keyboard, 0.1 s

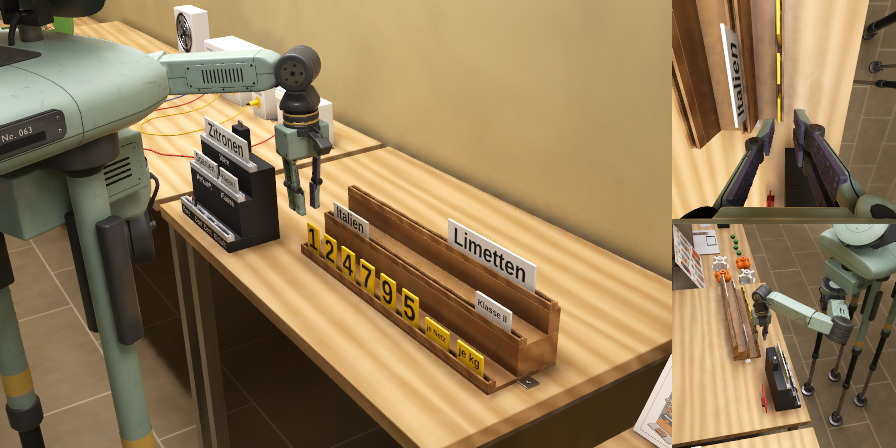R -78 601 1380, 0 100 0, -85 0 -52, 24. Base. Camera 1523, -2 43 90, 100 4 0

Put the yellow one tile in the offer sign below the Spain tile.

> d2 f4
